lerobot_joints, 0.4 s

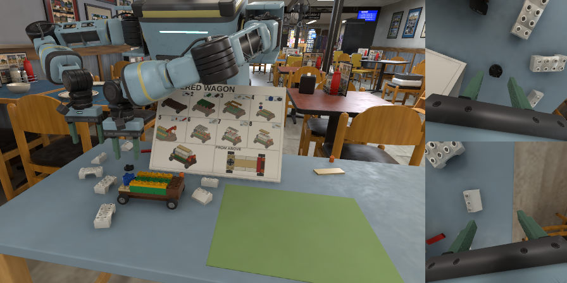R joints 108 67 -115 131 -114 69 -129, 336 -294 63, -1 0 -100, 32 -95 -1, 81. L joints 105 -7 -109 88 -101 73 -63, 370 -109 50, 0 0 -100, 33 -94 0, 49. Torso joints 414. Base. Camera 982 383 401, -88 -29 -37, -32 95 2
{"right_j1.pos": 108.5, "right_j2.pos": 67.3, "right_j3.pos": -114.9, "right_j4.pos": 131.2, "right_j5.pos": -113.7, "right_j6.pos": 68.7, "right_j7.pos": -129.4, "right_grip.pos": 74, "left_j1.pos": 104.9, "left_j2.pos": -6.9, "left_j3.pos": -108.6, "left_j4.pos": 87.7, "left_j5.pos": -100.9, "left_j6.pos": 72.7, "left_j7.pos": -62.7, "left_grip.pos": 44, "t1.pos": 414.0, "forward.pos": 0.0, "left.pos": 0.0, "turn_left.pos": 0.0}

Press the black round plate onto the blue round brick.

{"right_j1.pos": 108.5, "right_j2.pos": 67.2, "right_j3.pos": -114.9, "right_j4.pos": 131.2, "right_j5.pos": -113.7, "right_j6.pos": 68.7, "right_j7.pos": -129.4, "right_grip.pos": 74, "left_j1.pos": 103.4, "left_j2.pos": -7.2, "left_j3.pos": -110.1, "left_j4.pos": 86.0, "left_j5.pos": -102.0, "left_j6.pos": 71.0, "left_j7.pos": -67.2, "left_grip.pos": 44, "t1.pos": 414.0, "forward.pos": 0.1, "left.pos": 0.0, "turn_left.pos": 0.0}
